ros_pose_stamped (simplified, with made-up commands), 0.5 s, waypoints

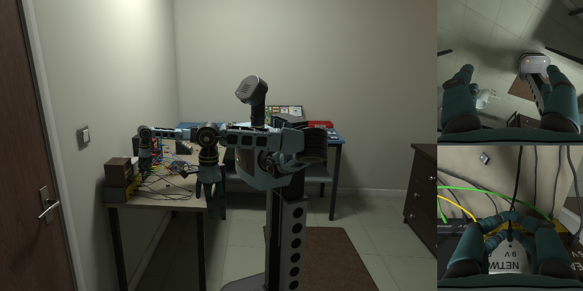R 513 -494 927, 5 -2 -100, 45 89 0, 0, tips 18 -5 128, 19 5 128, -19 10 130, -19 -10 130. L 414 358 1130, 0 0 -100, -1 -100 0, 112, tips 19 66 131, 19 -66 131, -19 -66 131, -19 66 131. Base. Camera 678 1172 1600, -32 -89 -31, -94 35 -1
right_pose: {position: {x: 0.5132, y: -0.4937, z: 0.9269}, orientation: {x: 0.233, y: 0.972, z: -0.007, w: 0.025}}
right_gripper: {position: 0.0000}
right_thumb: {thumb_x: 0.0184, thumb_y: -0.0051, thumb_z: 0.1279}
right_index: {index_x: 0.0186, index_y: 0.0050, index_z: 0.1280}
right_middle: {middle_x: -0.0186, middle_y: 0.0097, middle_z: 0.1300}
right_ring: {ring_x: -0.0186, ring_y: -0.0102, ring_z: 0.1300}
left_pose: {position: {x: 0.4144, y: 0.3583, z: 1.1297}, orientation: {x: -1.000, y: 0.005, z: -0.001, w: 0.001}}
left_gripper: {position: 0.1117}
left_thumb: {thumb_x: 0.0186, thumb_y: 0.0661, thumb_z: 0.1310}
left_index: {index_x: 0.0186, index_y: -0.0661, index_z: 0.1310}
left_middle: {middle_x: -0.0186, middle_y: -0.0661, middle_z: 0.1310}
left_ring: {ring_x: -0.0186, ring_y: 0.0661, ring_z: 0.1310}
base: {forward: 0.0000, left: 0.0000, turn_left: 0.000}

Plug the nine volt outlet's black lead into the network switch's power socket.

right_pose: {position: {x: 0.5223, y: -0.4981, z: 0.9270}, orientation: {x: 0.232, y: 0.972, z: -0.006, w: 0.028}}
right_thumb: {thumb_x: 0.0184, thumb_y: 0.0207, thumb_z: 0.1093}
right_index: {index_x: 0.0186, index_y: -0.0317, index_z: 0.0945}
right_middle: {middle_x: -0.0186, middle_y: -0.0332, middle_z: 0.0921}
right_ring: {ring_x: -0.0186, ring_y: 0.0326, ring_z: 0.0921}
base: {forward: 0.0001, left: -0.0001, turn_left: 0.000}
